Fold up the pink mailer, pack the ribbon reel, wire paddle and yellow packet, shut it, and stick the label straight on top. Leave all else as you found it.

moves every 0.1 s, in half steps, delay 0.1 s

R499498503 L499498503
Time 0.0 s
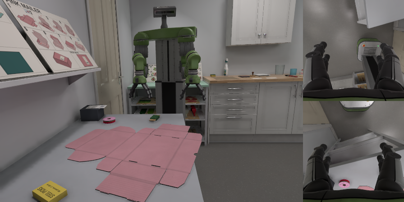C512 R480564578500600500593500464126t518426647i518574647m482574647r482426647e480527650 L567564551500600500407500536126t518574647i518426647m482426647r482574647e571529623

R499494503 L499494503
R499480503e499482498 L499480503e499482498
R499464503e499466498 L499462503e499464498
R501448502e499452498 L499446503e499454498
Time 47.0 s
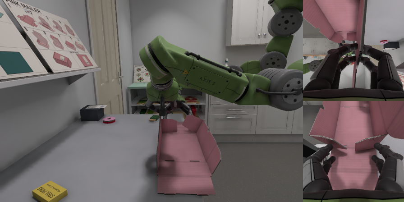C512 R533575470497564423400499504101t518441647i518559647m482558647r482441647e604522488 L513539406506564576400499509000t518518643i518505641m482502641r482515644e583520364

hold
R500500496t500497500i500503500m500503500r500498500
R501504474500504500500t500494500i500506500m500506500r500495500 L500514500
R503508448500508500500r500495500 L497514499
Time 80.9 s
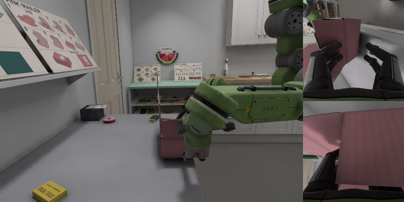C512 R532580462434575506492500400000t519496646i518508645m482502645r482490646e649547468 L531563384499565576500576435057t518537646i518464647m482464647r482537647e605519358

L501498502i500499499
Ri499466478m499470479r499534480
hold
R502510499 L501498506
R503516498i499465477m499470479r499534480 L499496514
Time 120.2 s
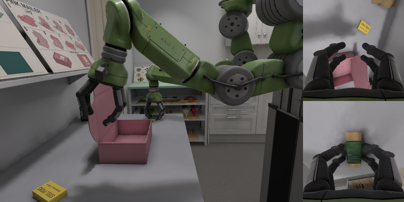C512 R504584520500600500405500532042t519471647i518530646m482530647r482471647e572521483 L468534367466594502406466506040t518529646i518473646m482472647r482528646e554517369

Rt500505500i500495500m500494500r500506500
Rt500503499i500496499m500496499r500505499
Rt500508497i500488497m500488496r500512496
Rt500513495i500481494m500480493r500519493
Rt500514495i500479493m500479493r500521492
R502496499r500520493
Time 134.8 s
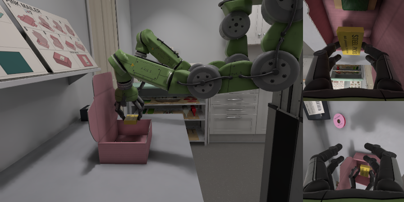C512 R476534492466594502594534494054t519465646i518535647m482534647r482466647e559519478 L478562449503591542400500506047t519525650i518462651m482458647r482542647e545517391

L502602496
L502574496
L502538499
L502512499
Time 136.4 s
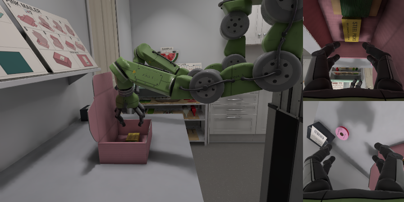C512 R463548501455589501562532428105t519439647i518560647m482561647r482439647e559525481 L478562447501591542400499504056t519530649i518458650m482453647r482547647e547521390

R469538522476554514500 L497452405487472498500t500510498i500499498m500493500r500507500e514492472
R469538522476556514500 L496470387486468499500t500503499i500501499m500498500r500501500
R471538521476554511500 L495474386486466499500i500502499m500502500r500498500
R469538522476554511500 L495474386484466500500m500504500r500496500
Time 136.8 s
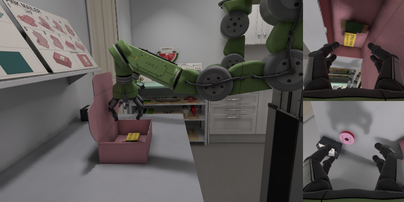C512 R456556507449586504527521406105t519439647i518560647m482561647r482439647e559527482 L477553428494594534401499485068t519542647i518458647m482445647r482555647e550518385

R469538522476554514500 L495474386484466500500m500505500r500496500
R470538524476556514500 L496474387484466500500m500505500r500495500
R473536522476552511500 L496476387484466500500m500505500r500495500
R482522513486534508500 L496476387484466500500m500505500r500495500
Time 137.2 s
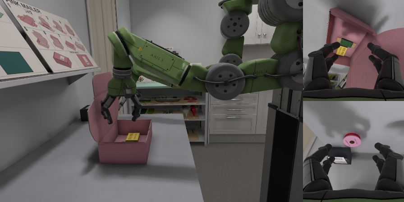C512 R450564512445583510489504401105t519439647i518560647m482561647r482439647e557528482 L475547405487597522408496462066t519541647i518459647m482450647r482551647e554516379

L495476386484466500500m500505500r500495500
L495474386484468500500m500504500r500495500
Re494508501 L495474390485474502500m500504500r500495500
L492474408483498507500m500504500r500496500
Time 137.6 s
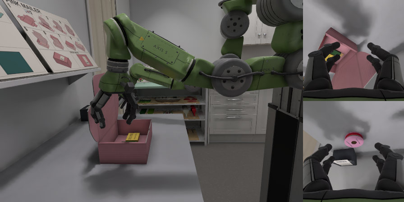C512 R448567513444582512478500402105t519439647i518560647m482561647r482439647e556528483 L474543382483598508418491443066t519541647i518459647m482456647r482545647e555513374

L488474431481524511500r500497500
L488476459480542514500
L491482475483548514500
L491484484485550513500
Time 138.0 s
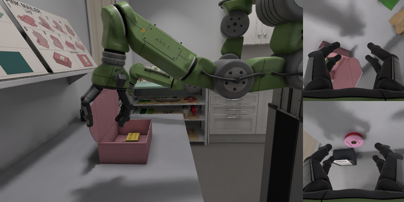C512 R448567513444582512479500402105t519439647i518560647m482561647r482439647e556529483 L471538369476597500411478460066t519541647i518459647m482459647r482542647e554514371

L490484487486552512500
L491484489486552512500
L491486489488548511500
L494490494492530507500
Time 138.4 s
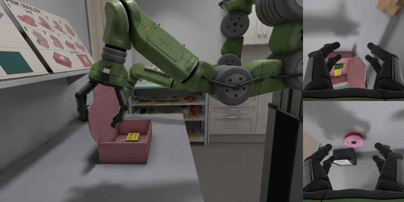C512 R448566513444582512479500402105t519439647i518560647m482561647r482439647e556529483 L468535367468595501405468496066t519541647i518459647m482459647r482541647e553517370

L499496498498512504500
hold
hold
hold
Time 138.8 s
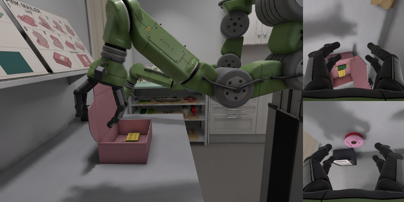C512 R448567513444582512479500402105t519439647i518560647m482561647r482439647e556529482 L468534366466594502406466506066t519541647i518459647m482459647r482541647e553519369

hold
R502498499
R501498497
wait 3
R484516504t500507500i500496500m500497500r500504500
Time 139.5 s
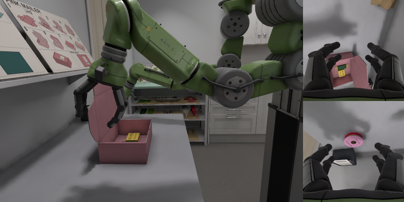C512 R448566512444582512479500402105t519439647i518560647m482561647r482439647e556529482 L468534366466594502406466506066t519541647i518459647m482459647r482541647e553519369

R465536508
R453546510t500505500i500496500m500497500
R452546509i500496500m500496500r500504500
R455546509 L502498499
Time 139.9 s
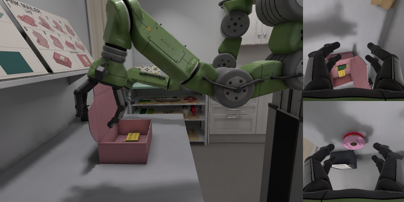C512 R440574514444582512479500402095t519446647i518556647m482558647r482443647e551528484 L468534366466594502406466506066t519541647i518459647m482459647r482541647e553519369

R461542508t500499500i500500499m500501500r500499500
R478524506t500504501i500490501m500491501r500509501
R494506501t500499500i500499500m500499500r500501500
Rt500504500i500492500m500493500r500507500
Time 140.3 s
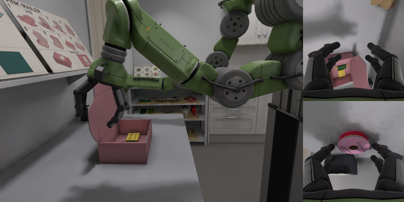C512 R433581516444582512479500402088t519447647i518551647m482553648r482448647e543525486 L467534366466594502406466506066t519541647i518459647m482459647r482541647e553519369

R502498499t500499499i500504499m500502499r500498499
Rt500499500i500504500
Rt500508500i500491500
Rt500522500i500486500r500498500
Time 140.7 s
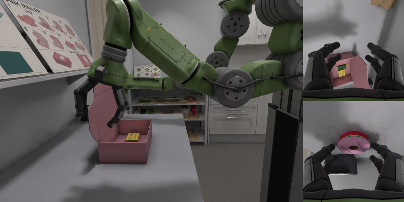C512 R433581516444582512479500402090t519447647i518552647m482553647r482448647e543525486 L468534366466594502406466506066t519541647i518459647m482459647r482541647e553519369

Rt500516502i500490502
Rt500513502i500493502
Rt500513502i500494503
Rt500516501i500491502
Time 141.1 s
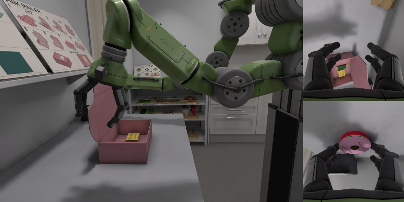C512 R433581516444582512479500402071t519461649i518548648m482554647r482446647e543525486 L468534366466594502406466506066t519541647i518459647m482459647r482541647e553519369

Rt500519499i500489501
Rt500523496
Ri500485500
Rt500518496i500481500
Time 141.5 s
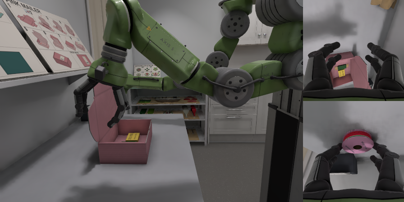C512 R433580516444582512479500402070t518468650i518555649m482554647r482446647e543525486 L468534366466594502406466506066t519541647i518459647m482459647r482541647e553519369

hold
hold
R510492497
R520478495
R536446491
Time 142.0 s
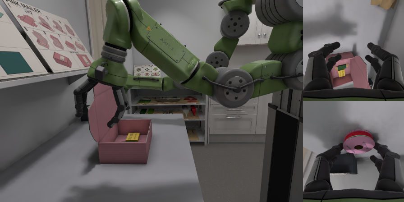C512 R434580515444582512479500402070t518470650i518556649m482554647r482446647e543525486 L468534366466594502406466506066t519541647i518459647m482459647r482541647e553519369

R554420486500496500500
R568418473500484500500
R574434460500468500500e555518492
R569456452500452500500e550518495
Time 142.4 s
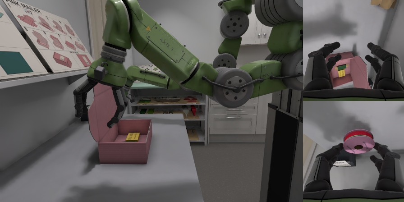C512 R443568512443582510483500402070t518470650i518556649m482554647r482446647e552528483 L468534366466594502406466506066t519541647i518459647m482459647r482541647e553519369

R563474448499444498500e538512499
R557484447499440498500e532506500 Le495502498
R557486447499440498500e526506501
R557484447500440500500
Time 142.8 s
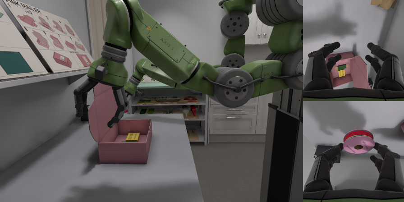C512 R457561502444582490518500402070t518470650i518556649m482554647r482446647e562531482 L468534366466594502406466506066t519541647i518459647m482459647r482541647e553519369

R558482444500438500500
R558484444499438498500
R558486444499438498500
R556486441497440499500
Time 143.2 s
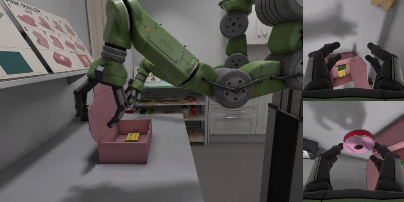C512 R469558490453582468557501418070t518470650i518556649m482554647r482446647e566531482 L468534366466594502406466506066t519541647i518459647m482459647r482541647e553519369

R551488432497440499500
R532488415500448500500
R515492397500458500500
R502496386499468498500
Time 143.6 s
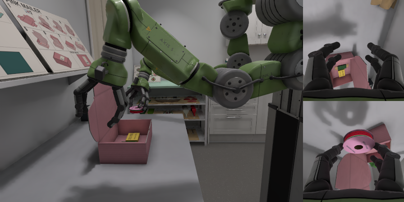C512 R478556476469582452584501446070t518470650i518556649m482554647r482446647e567529481 L468534366466594502406466506066t519541647i518459647m482459647r482541647e553519369

R497498385499474498500
R493498387498476501500
R492498388498476501500
R493498389500478500500
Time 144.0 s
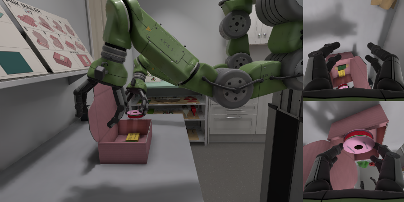C512 R478556452479582447593500464070t518470650i518556649m482554647r482446647e564528475 L468534366466594502406466506066t519541647i518459647m482459647r482541647e553519369

R492498388500478500500
R493498387498478501500
R492496388498476501500
R493498389498476501500
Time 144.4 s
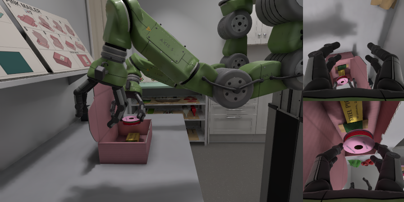C512 R477556429488582445598500479070t518470650i518556649m482554647r482446647e558527468 L468534366466594502406466506066t519541647i518459647m482459647r482541647e553519369

R494498396498480501500
R497498433500488500500
hold
R503498501
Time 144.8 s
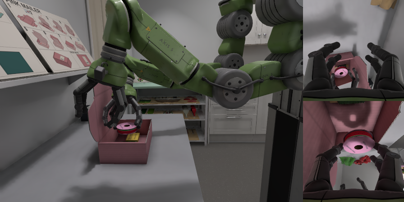C512 R475556409496582443600500493070t518470650i518556649m482554647r482446647e551524460 L468534366466594502406466506066t519541647i518459647m482459647r482541647e553519369

R503498505498500501500
hold
hold
hold
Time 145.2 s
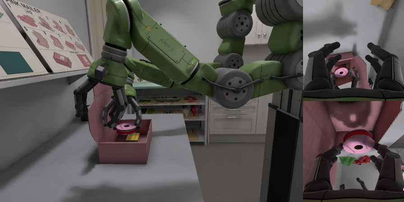C512 R475556409496582443600500494070t518470650i518556649m482554647r482446647e551524460 L468534366466594502406466506066t519541647i518459647m482459647r482541647e553519369

hold
hold
hold
hold
R500540504500498500500
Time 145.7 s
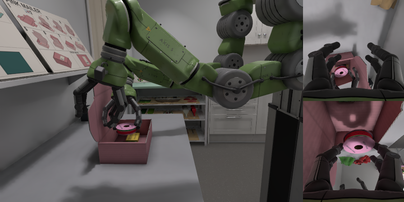C512 R475556409496582443600500493070t518470650i518556649m482554647r482446647e551524460 L468534366466594502406466506066t519541647i518459647m482459647r482541647e553519369

R501584506500496500500
R503610505
R502604503
R502574503
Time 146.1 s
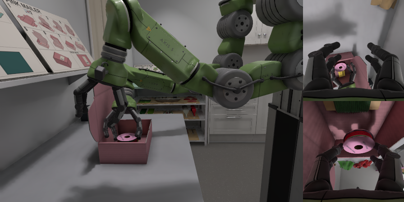C512 R475569409498582443600499496070t518470650i518556649m482554647r482446647e552528461 L468534366466594502406466506066t519541647i518459647m482459647r482541647e553519369

R503540501
R503512501
hold
hold
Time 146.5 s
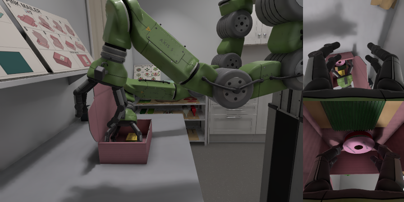C512 R475580410498582443600500495070t518470650i518556649m482554647r482446647e552531461 L468534366466594502406466506066t519541647i518459647m482459647r482541647e553519369

hold
Rt500512498i500484501 L487478535507502496500
R503498501t500504500i500495501 L475456569512504493500
R501494502t500499500i500501500 L467444588515504489500
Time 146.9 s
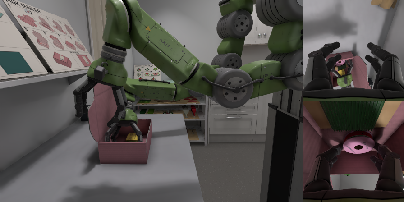C512 R475580410498582443600500495070t518470650i518556649m482554647r482446647e552531461 L467533368467594504406466505066t519541647i518459647m482459647r482541647e551518369

R501484502t500499500i500501500m500502500r500498500 L465450589515504487500
R501446502t500498499i500501500m500503500r500497500 L456466589511502480500
R504406502t500498499i500502500m500504500r500496500 L452482582506502474500
R503386514502500503500t500495498i500507500m500506500r500494500 L468492553503500480500
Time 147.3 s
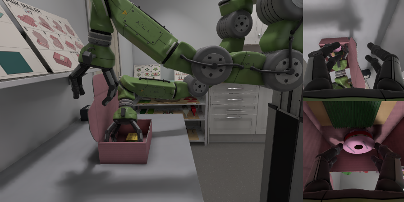C512 R475576410498582443600500495075t518468650i518558648m482555647r482445647e552530461 L459524386477596513403476505066t519541647i518459647m482459647r482541647e540503374

R508390535507500505500t500489498i500513500m500510500r500489500 L489496522
R515410563513502511500t500486498i500512499m500509500 L504498502500500500500
R522430588520504514500t500485498m500504500r500495500
R524450604522504515500i500502499m500499500r500501500
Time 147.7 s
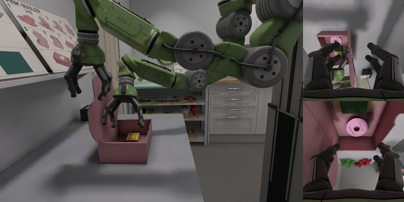C512 R476555416493584447600505494098t518457648i518571648m482565647r482434647e554524463 L454523393486598514401485505066t519541647i518459647m482459647r482541647e533495377

R521456610523504517500i500499499m500497500r500504500
R519460611523504517500t500499500i500498499m500496500r500504500
R521460610523504517500i500497499m500496500r500504500
R521458610526504517500i500497500m500496500r500504500
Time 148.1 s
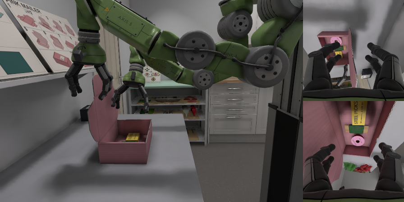C512 R480546438481590460598518493107t518447647i518570647m482563647r482437647e561524468 L455523393486598514401485505066t519541647i518459647m482459647r482541647e533495377

R517454607526504517500i500496500m500496500r500504500
R501442598525504516500t500501500i500496500m500495500r500505500
R479432585524504514500i500495500m500495500r500505500
R449424564520504507500i500496500m500495500r500505500
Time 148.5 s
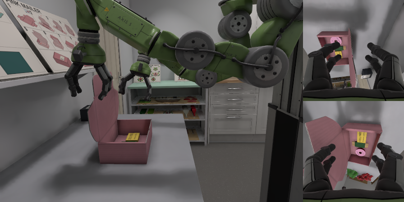C512 R482536460469592476595531494102t518448647i518566647m482558647r482442647e565522472 L455523393486598514401485505066t519541647i518459647m482459647r482541647e533496377

R428432543515504498500i500496500m500496500r500505500
R417454519509502483500t500499500i500496500m500497500
R414480503504500470500i500496500
R425492494500500468500i500495500
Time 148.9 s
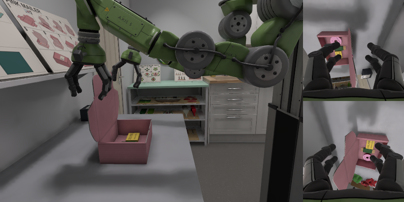C512 R468524470470594486595530495096t518449647i518560647m482553647r482447647e550509474 L455523393486598514401485505066t519541647i518459647m482459647r482541647e533496377

R459494496501500481500i500495500
Ri500495500 L504498500
R506496499i500496500
Re503482498
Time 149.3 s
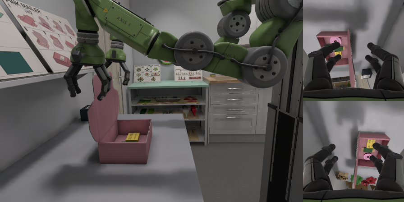C512 R458523469485598487599514496091t518448647i518555647m482552647r482448647e537497473 L454523393486598514401485505066t519541647i518459647m482459647r482541647e533496377

hold
hold
hold
hold
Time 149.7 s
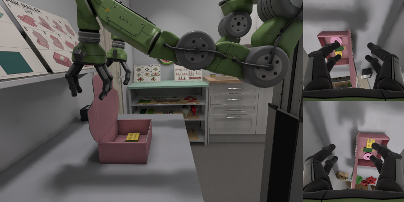C512 R459523469484598487599515495089t518448647i518553647m482552647r482448647e537496473 L455523393486598514401485505066t519541647i518459647m482459647r482541647e533496377

hold
hold
R506498499 L505496502
Re502484499
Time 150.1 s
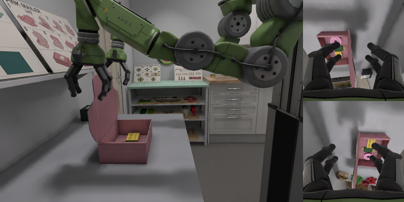C512 R458523469484598487599515495089t518448647i518553647m482552647r482448647e537496473 L455523393486598514401485505066t519541647i518459647m482459647r482541647e533496377

hold
hold
R502502499501502497500m500499500e497488499 L502506499500500496500t500499500i500501500m500501500r500499500e496502500
R503504498500502496500t500504500i500496500m500495500r500504500 L501512497500498491500t500495500i500505500m500505500r500495500
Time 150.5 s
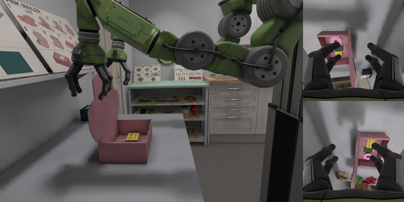C512 R459523469485598487599515495089t518448647i518553647m482552647r482448647e538496473 L455523393486598514401485505066t519541647i518459647m482459647r482541647e533495377

R503506498499500494500 L502514495500498488500
R503510498499500494500t500504500i500496500m500495500r500504500 L502516496500498488500t500495500i500505500m500505500r500495500
R502508499499500494500i500496500m500495500r500504500 L501514497499498489500t500495500i500505500m500505500r500495500
R503506498500502496500t500502500i500496500m500495500r500504500 L501514497499498489500t500495500i500505500m500505500r500495500
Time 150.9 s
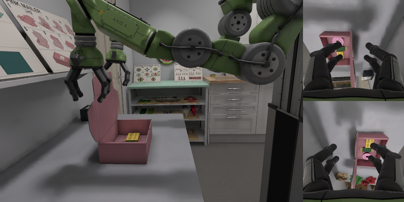C512 R459525469488598487599511495082t518452647i518549647m482548647r482451647e537493473 L455526392493599514400492504057t519537647i518463647m482463647r482537647e531494377

R503506498500502496500t500502500i500496500m500495500r500504500 L501514497500500491500t500494500i500505500m500505500r500495500
R503506498502500495500t500503500i500496500m500495500r500505500 L502516496500500491500t500494500i500505500m500506500r500494500
R503506498501500493500t500503500i500496500m500495500r500505500 L503524498t500494500i500505500m500506500r500494500
R503508498499500494500t500503500i500495500m500495500r500505500 L502528499t500494500i500505500m500506500r500494500
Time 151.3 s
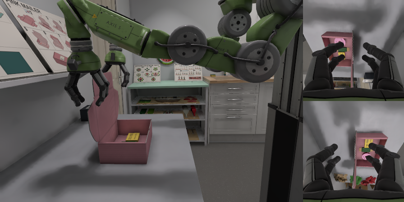C512 R459526468492599487600507494075t518454647i518545647m482542647r482456647e536492473 L454530392500599513400500504045t519530647i518469647m482469647r482531647e528492377

R503508498499502494500t500504500i500495500m500495500r500505500 L503532501t500494500i500505500m500506500r500494500
R503506498500502496500t500504500i500495500m500495500r500505500 L503526501t500494500i500505500m500506500r500494500
R503506498500500496500t500505500i500495500m500495500r500505500 L504518500t500494500i500505500m500506500r500494500
R503508498499500494500t500505500i500495500m500495500r500505500 Lt500494500i500505500m500506500r500494500
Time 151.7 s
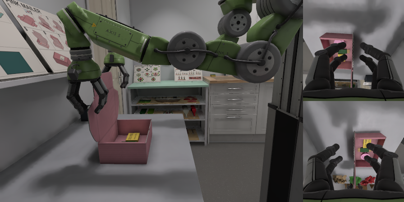C512 R459528468496599486600503493065t518459647i518539647m482536647r482462647e535491473 L454536392501599513400500503031t519522647i518475647m482476647r482524647e528496377

R503510498t500505500i500495500m500495500r500505500 Lt500494500i500505500m500506500r500494500
R502512499t500505500i500495500m500495500r500505500 L502498499t500494500i500505500m500506500r500494500
R504518500t500505500i500495500m500495500r500505500 Lt500494500i500505500m500506500r500494500
R504516500t500505500i500494500m500495500r500506500 Lt500494500i500505500m500506500r500494500
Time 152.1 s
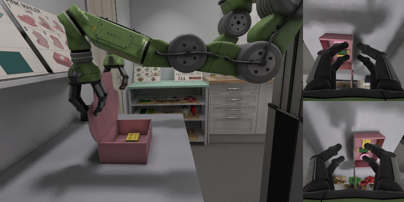C512 R459531468499599486600500493053t518465647i518534647m482531647r482467647e534491473 L454537392501599513400500504018t519514647i518481647m482483647r482517647e528497377

R503514501t500506500i500494500m500495500r500506500 L504500500t500494500i500505500m500506500r500494500
R503514501t500506500i500494500m500495500r500506500 Lt500494500i500505500m500506500r500494500
R503516501t500506500i500494500m500495500r500506500 Li500505500m500506500r500494500
R504516500t500506500i500494500m500495500r500506500 Lt500499499i500506499m500503499r500494499
